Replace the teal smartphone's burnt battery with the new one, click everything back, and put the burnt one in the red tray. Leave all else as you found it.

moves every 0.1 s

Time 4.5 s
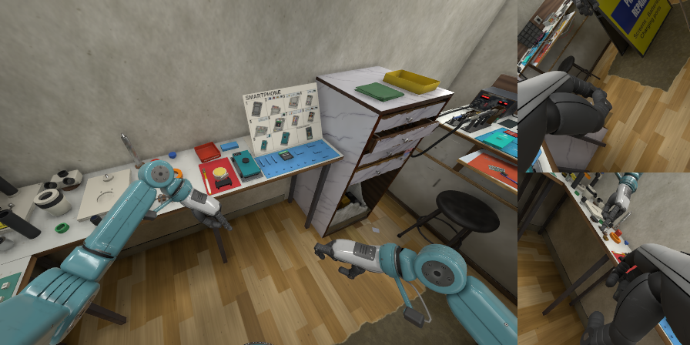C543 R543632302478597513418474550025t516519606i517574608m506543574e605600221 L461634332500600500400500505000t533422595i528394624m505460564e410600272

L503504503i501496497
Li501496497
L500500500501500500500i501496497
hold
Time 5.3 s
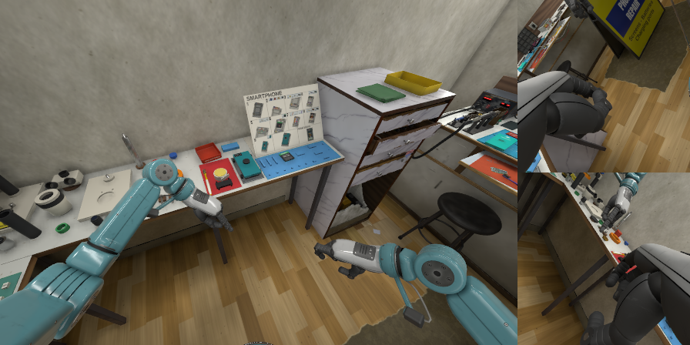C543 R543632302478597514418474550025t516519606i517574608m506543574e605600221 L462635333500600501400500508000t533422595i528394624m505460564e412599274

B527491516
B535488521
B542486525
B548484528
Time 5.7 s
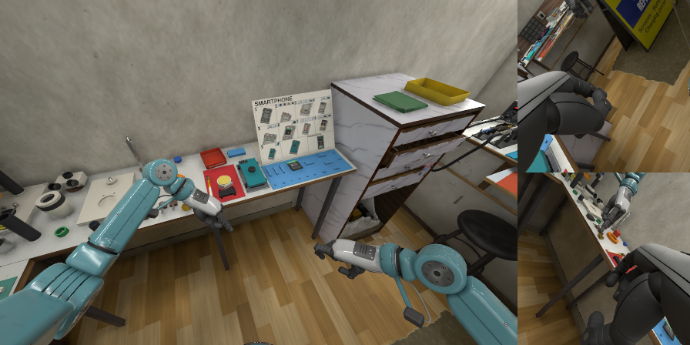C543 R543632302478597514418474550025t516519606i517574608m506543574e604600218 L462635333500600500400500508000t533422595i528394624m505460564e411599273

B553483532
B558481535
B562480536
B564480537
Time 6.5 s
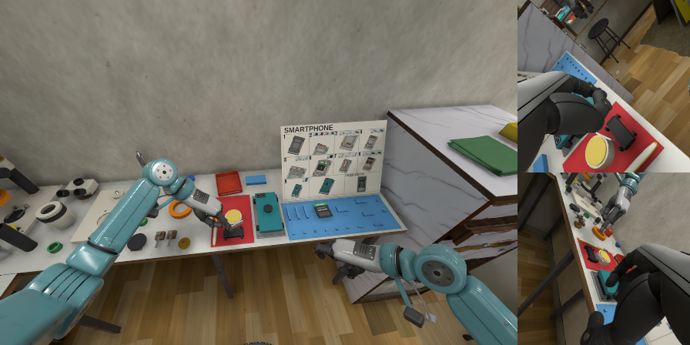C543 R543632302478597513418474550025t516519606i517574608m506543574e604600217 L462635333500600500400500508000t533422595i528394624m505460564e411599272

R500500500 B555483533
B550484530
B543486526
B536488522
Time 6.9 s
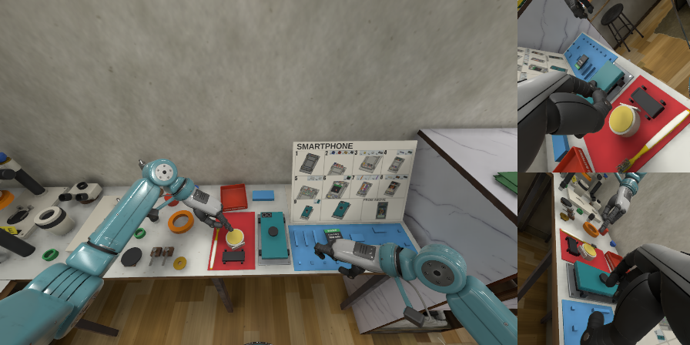C543 R543632302478597513418474550025t516519606i517574608m506543574e604600218 L461635333500600500400500508000t533422595i528394624m505460564e411599272

B529490517
B521493512
B512496507
hold
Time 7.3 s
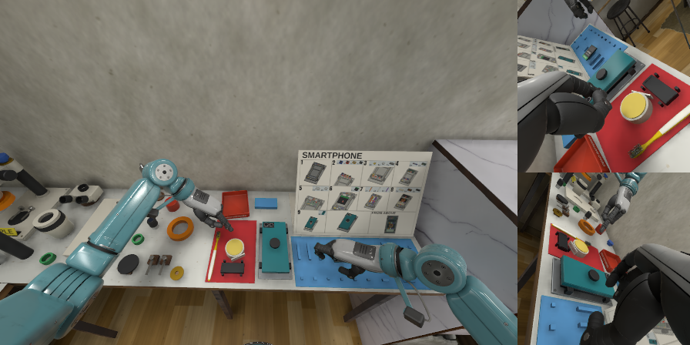C543 R543632301478597513418474550025t516519606i517574608m506543574e605600221 L462635332500600500400500508000t533422595i528394624m505460564e411599273

hold
hold
hold
hold
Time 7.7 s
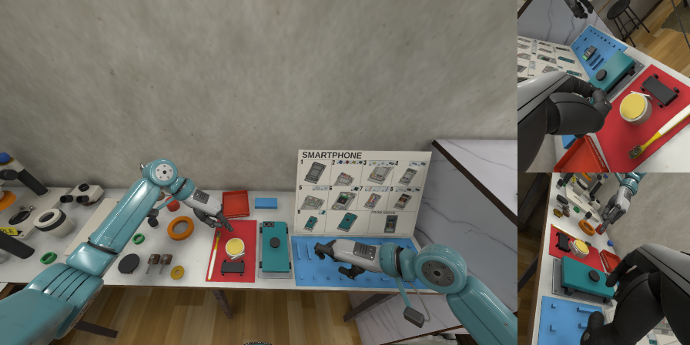C543 R543632302478597513418474550025t516519606i517574608m506543574e605600221 L462635333500600500400500508000t533422595i528394624m505460564e411599274

hold
hold
R494502504499506499500
R487505509497511499500
R483506512496515498500
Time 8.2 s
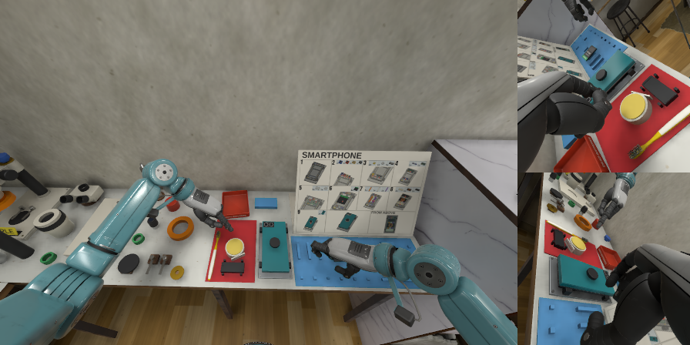C543 R541633303480597513422476557025t516519606i517574608m506543574e601602222 L462635333500600500400500508000t533422595i528394624m505460564e411599274

R482507514496517498500
R481506515497518498500
R481506514496517497500
R481506514496517497500
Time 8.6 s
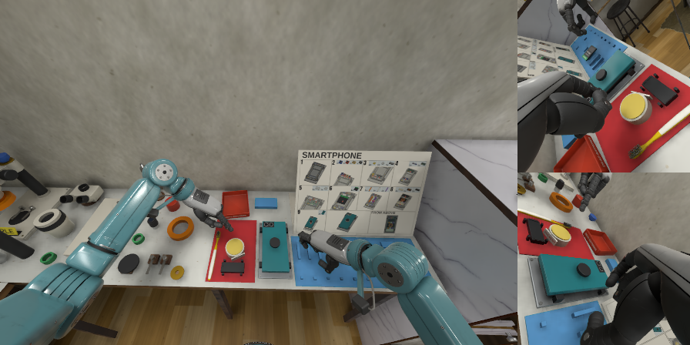C543 R533636309486598511438483577025t516519606i517574608m506543574e587611225 L462635333500600500400500508000t533422595i528394624m505460564e411599274

R481507514496518498500
R481507514497518498500e462511508
R482507514497517497500e470507512
R482507514496517497500e474504516
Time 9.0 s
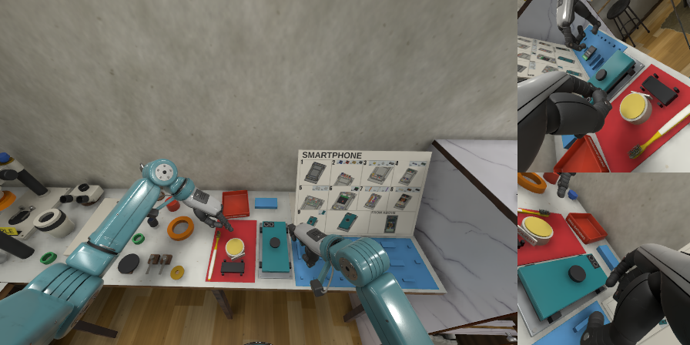C543 R525639315492599508460489591025t516519606i517574608m506543574e571616229 L462635333500600500400500508000t533422595i528394624m505460564e412599274

R481507514496517498500e475503517
R481507514497517498500e476502518
R482508514497517497500e477500520
R482510513496518498500e478499520
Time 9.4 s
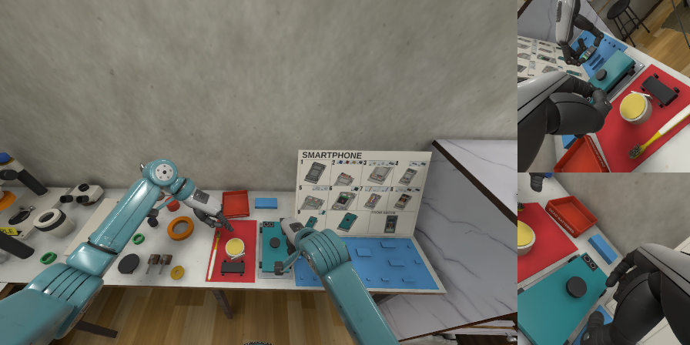C543 R517642321497600504484496599025t516519606i517574608m506543574e560617237 L462635333500600500400500508000t533422595i528394624m505460564e412599274

R484512512496517498500e481498520
R489514509498511498500e492498516
R494514505499506499500e502498511
R498510501e505499505
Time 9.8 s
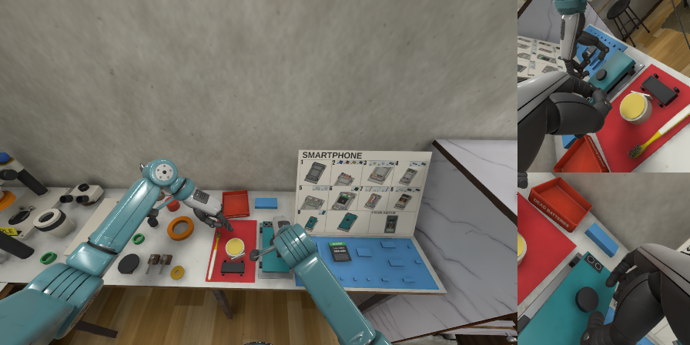C543 R512647324500600500501500600025t516519606i517574608m506543574e556616244 L462635333500600500400500508000t533422595i528394624m505460564e412599274

hold
hold
hold
R500505501
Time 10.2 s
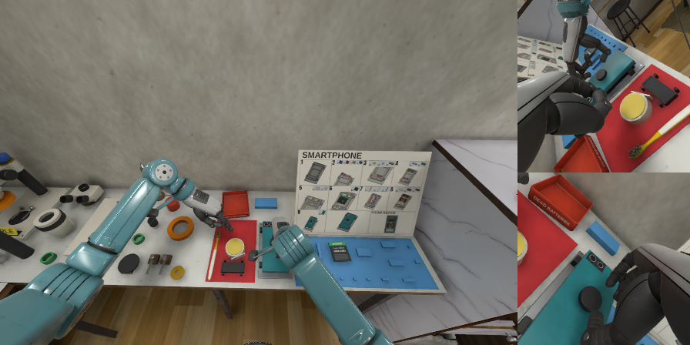C543 R512649325500600500502500600025t516519606i517574608m506543574e557616244 L462635333500600500400500508000t533422595i528394624m505460564e411599274

R499510501e506499503
R499512501e509499505
R499512502e508499505
R498512502e506499505
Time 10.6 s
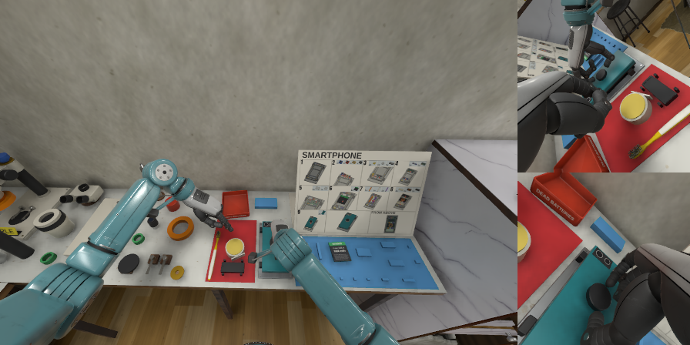C543 R511654325500600500502500600025t516519606i517574608m506543574e559615246 L462635333500600500400500508000t533422595i528394624m505460564e411599274

R499511501e506499504
Re504499502
hold
R500503500
hold
R500502499t501502500i500498501
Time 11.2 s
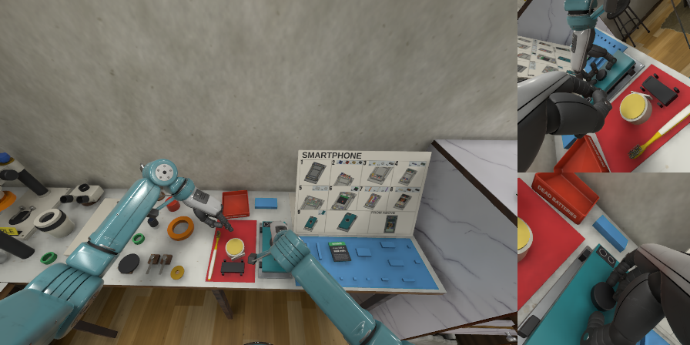C543 R511656326500600500502500600024t516519606i517574607m506543574e560615248 L462635333500600500400500508000t533422595i528394624m505460564e412599274

R499500499t501504500i500496501e503500502
R499498499e505499504
Rt500503500
Rt500502499i501496498
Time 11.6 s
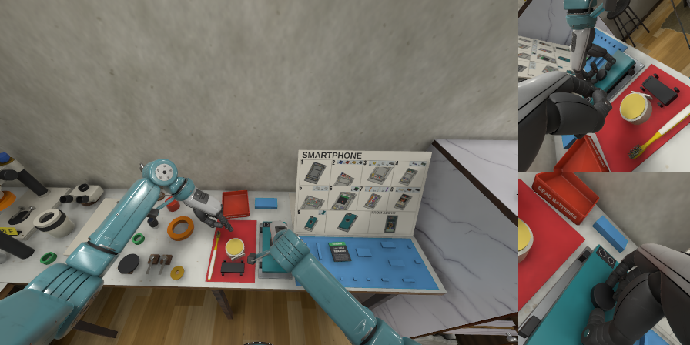C543 R511655326500600500502500600019t517523606i517571608m506543574e562615248 L462635333500600500400500508000t533422595i528394624m505460564e411599274

Rt500510497i502488495m500500497
Rt501514496i503485493
Rt502520492i504479489m500500497
Rm500500497
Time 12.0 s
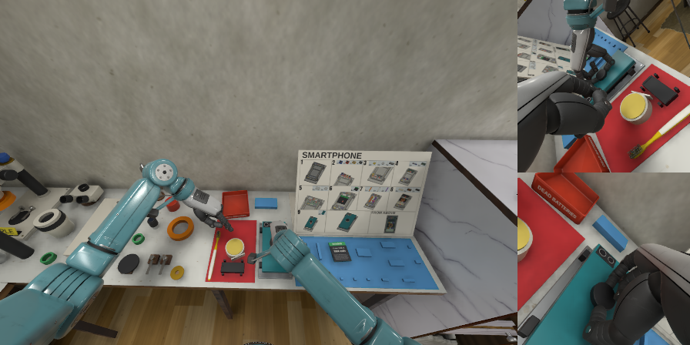C543 R511656326500600500502500600015t517527605i517569607m506543571e562615248 L462635333500600500400500508000t533422595i528394624m505460564e411599274

Rt503521491i505478489m500500497
Rm500500497
Rm500500497
Rm500500497
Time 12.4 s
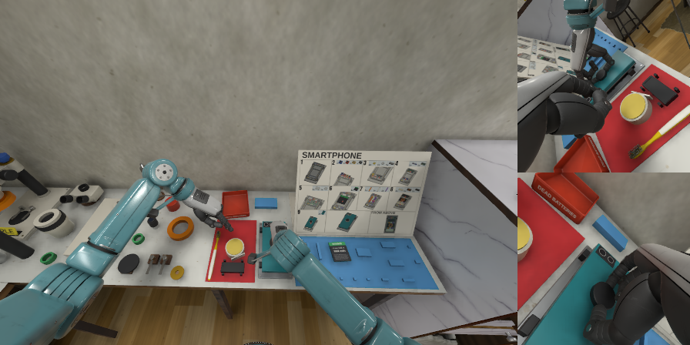C543 R511656326500600500502500600014t517527606i517569607m506544568e562615248 L462635333500600500400500508000t533422595i528394624m505460564e411599274

R499497500
R499495500m500500497e504499504
R498493500e507498507
R498491500e507497508
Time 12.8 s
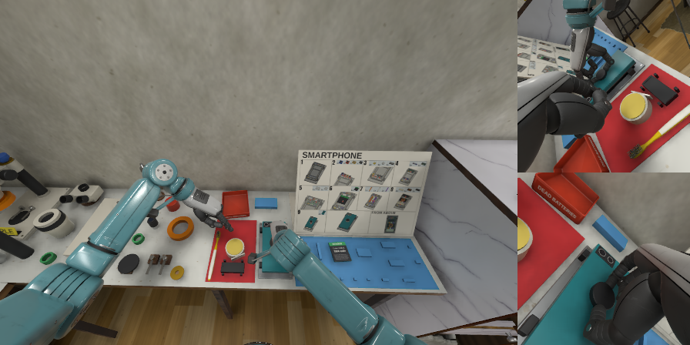C543 R511655325500600499502501600014t517527606i517569608m506544564e563614250 L462635333500600500400500508000t533422595i528394624m505460564e411599274

R498489500i505477487m500501498e504498506
R500492499
R501494500
R501494501
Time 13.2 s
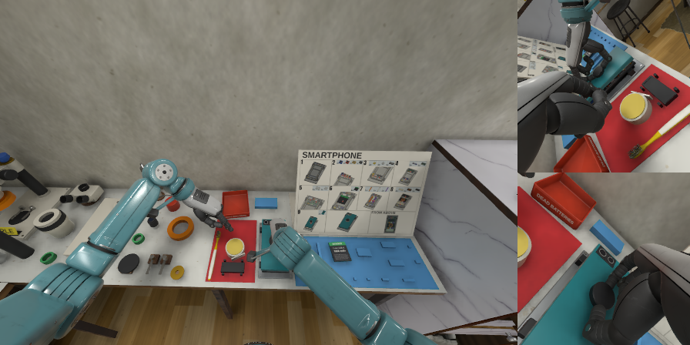C543 R511651325500600500502500600015t517527606i517568607m506545563e564614251 L462635333500600500400500508000t533422595i528394624m505460564e412599274

R500495500
hold
hold
hold
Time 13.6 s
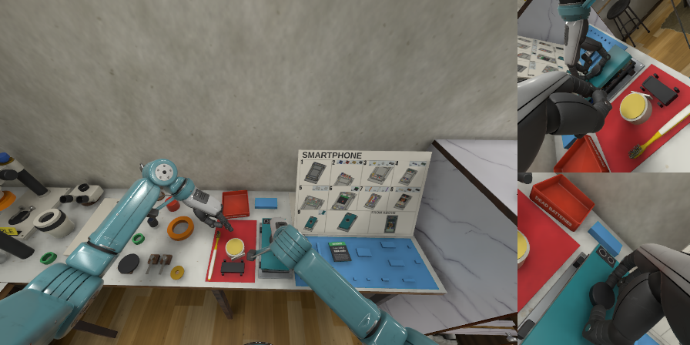C543 R511650325500600500502500600015t517527606i517568607m506545562e564614252 L462635333500600500400500508000t533422595i528394624m505460564e411599274

R508498494t501518492i503481491e513499498
R518496486t501514494i503485493e524499492
R532498478t501512495i503487494e535499481
R544500474t500511496i502488495
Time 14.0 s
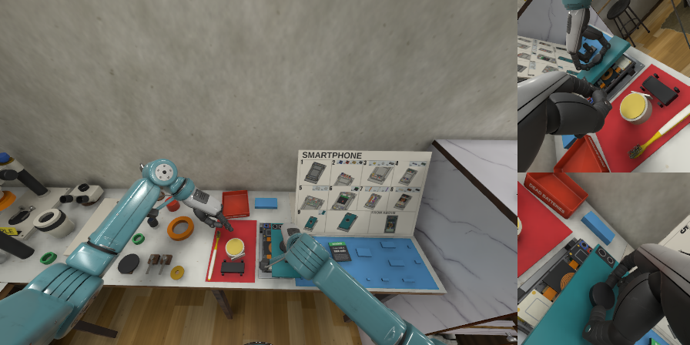C543 R521649319500600500502500600015t517526606i518568608m506545562e573613248 L462635333500600500400500508000t533422595i528394624m505460564e412599274

R556502480t501510497i502489496
R563503489500499500500t500509497i501490496
R566504495
R566504497t500508497i501491496e553470482
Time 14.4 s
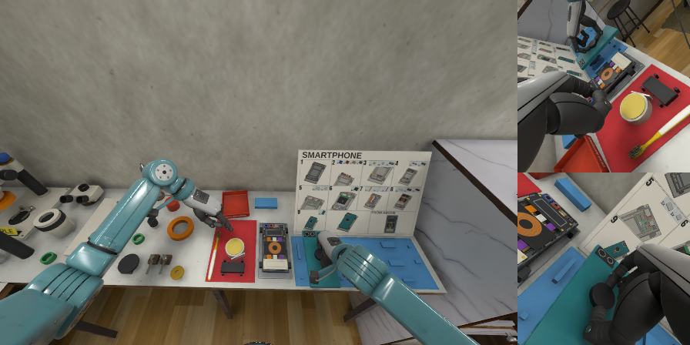C543 R548651314500600500501500600016t517526606i517568608m506545562e595607236 L462635333500600500400500508000t533422595i528394624m505460564e411599274

R566504498
R567504498
R567504498
R567504498t501507498
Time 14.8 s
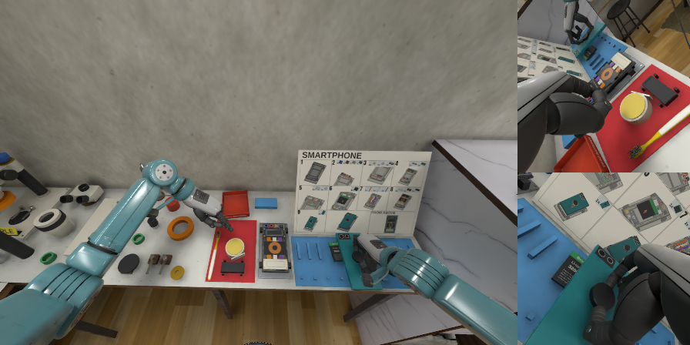C543 R577652313500600500501500600016t517526606i517568608m506545562e615591230 L462635333500600500400500508000t533422595i528394624m505460564e411599274

R567504498
R565505498500499500500
R558509499i501492497
R548513499
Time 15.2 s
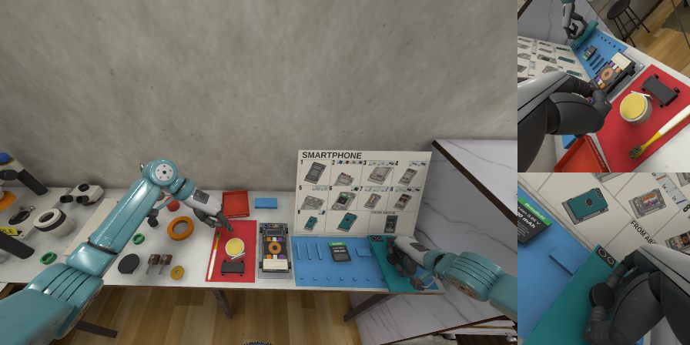C543 R603655313500600500500500600016t517526606i517568608m506545562e626574228 L462635333500600500400500508000t533422595i528394624m505460564e411599274

R529517499
R512517500t500506498i501494498
R502511500t500502499i500498499
Rt500499500i500501500
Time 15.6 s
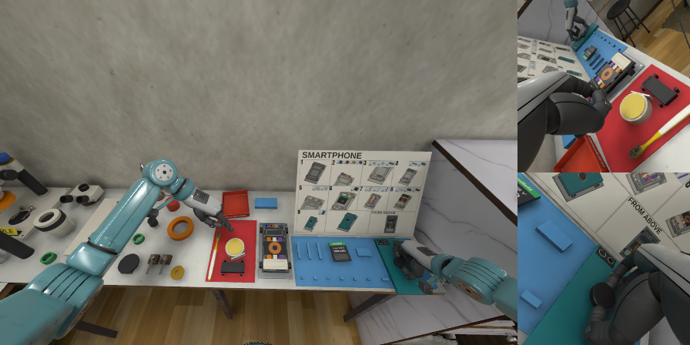C543 R609661313500600500500500600017t517526606i517569608m506545562e626575229 L462635333500600500400500508000t533422595i528394624m505460564e412599274

Rt500498500i500501500
Rt500497500i500501500
Rt500497500i500502500
Rt499495500i499505500m500500502
Ri499505500m500499506
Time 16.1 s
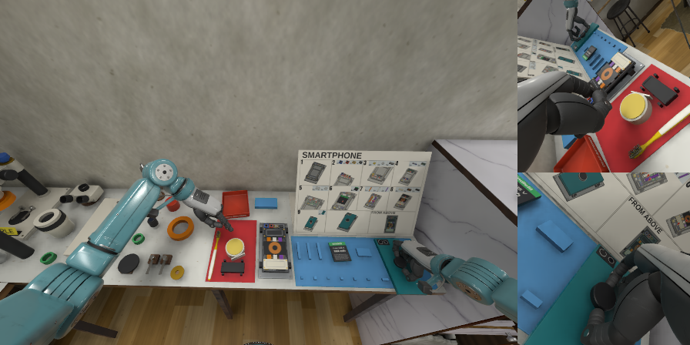C543 R608661313500600500500500600022t517521606i517572607m506545563e626575229 L462635333500600500400500508000t533422595i528394624m505460564e412599274

Ri499505500m500500507
Rm500500506
R500501500t501500500m500500506
hold
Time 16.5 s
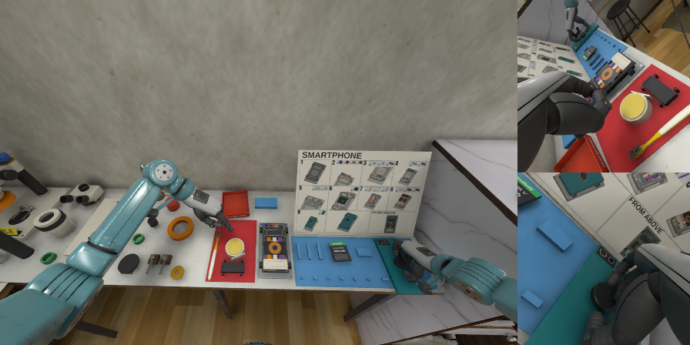C543 R608661313500600500500500600026t516519606i516576607m506544571e626575229 L462635333500600500400500508000t533422595i528394624m505460564e412599274

hold
R496493500m500500502
R489486500t499502501i500499501m500500501
R472486500500500501500t500504500i501495500
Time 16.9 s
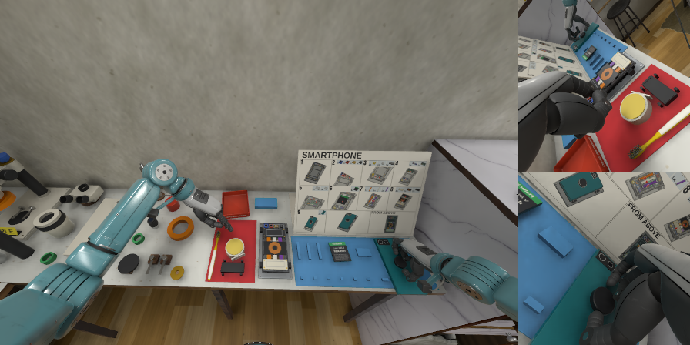C543 R606658312500600500500500600026t517519606i516576608m506544574e626574228 L462635333500600500400500508000t533422595i528394624m505460564e411599274

R455491499500500502500e492515498
R443495499500500503500t500501499i500498499
R436497500500500503500t500508498i501492497m500500497
R433498499500501503500t500501500i500499500m500500501
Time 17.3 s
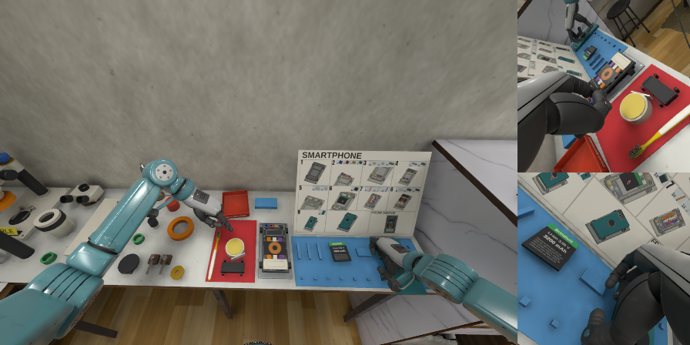C543 R583655312496600500501500600019t517523605i517571606m506544574e620584227 L462635333500600500400500508000t533422595i528394624m505460564e411599274

R433498499500501503500t500504500i501493499m500500499
R434497499500500503500t500497501i499503502m500500502
R434497499500500504500
R434498499500500504500m500500501e459531511
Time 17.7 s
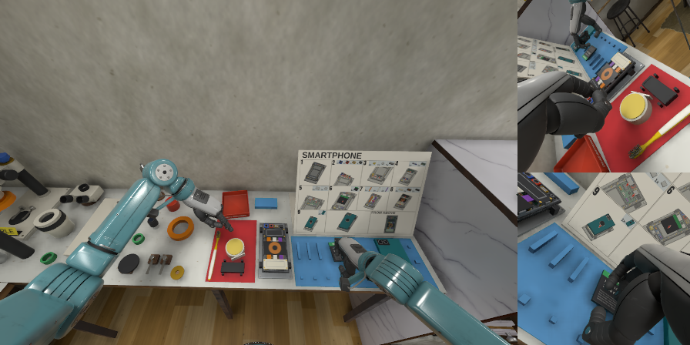C543 R554654311491600500502500600017t517524606i517569607m506544574e604601229 L462635333500600500400500508000t533422595i528394624m505460564e412599274

R434498499500500503500e456528512
R434498499500500503500e453526512
R435499499500500503500e451522510
R441501499500500503500e454516509
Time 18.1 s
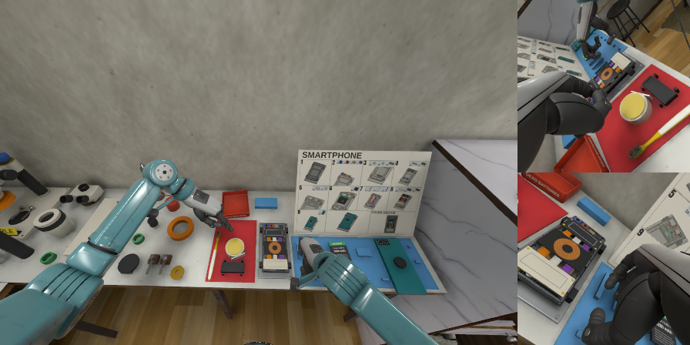C543 R526653311487599500502500600019t516523606i517571608m506544574e584612234 L462635333500600500400500508000t533422595i528394624m505460564e412599274

R450503499500500503500e461511506
R467508499e475506503
R483512499
R494509500
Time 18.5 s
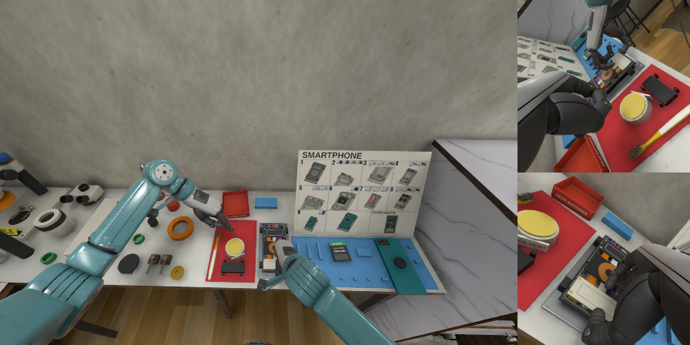C543 R511657310485599500502500600019t517523606i517571608m506544574e572615236 L462635333500600500400500508000t533422595i528394624m505460564e412599274

R499504500t500502500i500497500
Rt501504500i501496500
Rt501504500i501496500
Rt500499500i500496500
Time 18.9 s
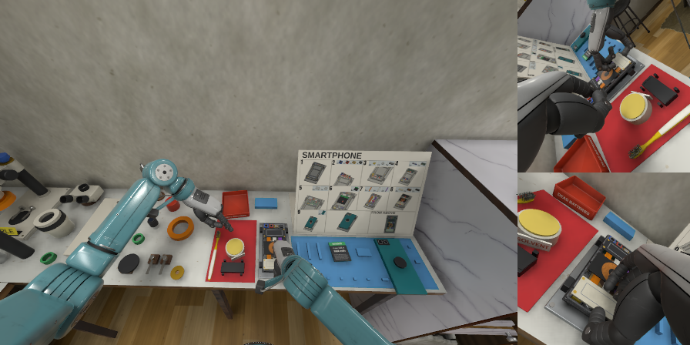C543 R510657311485599501502500600016t517525606i518567607m506544574e571616236 L462635333500600500400500508000t533422595i528394624m505460564e412599274

Ri500496501
Rt500499500i500501501
Rt501508498i501493497m500500498
Rt502517494i503486492m500500497
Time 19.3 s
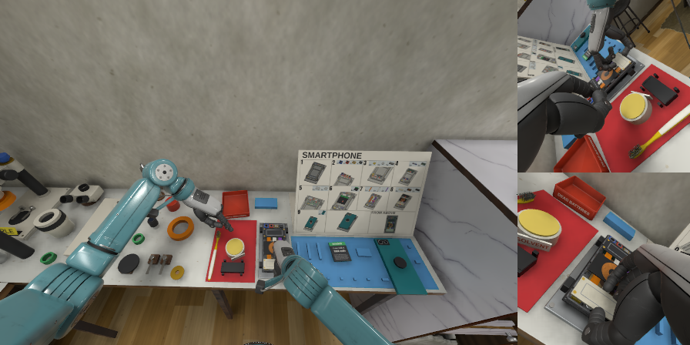C543 R510657311484599501502500600015t517525606i518565607m506544574e571616236 L462635333500600500400500508000t533422595i528394624m505460564e412599274

Rt502518493i503484492m500500497
Rt502520492i503482491m500500497
Ri503481490m500500497
Rt502520491m500500497
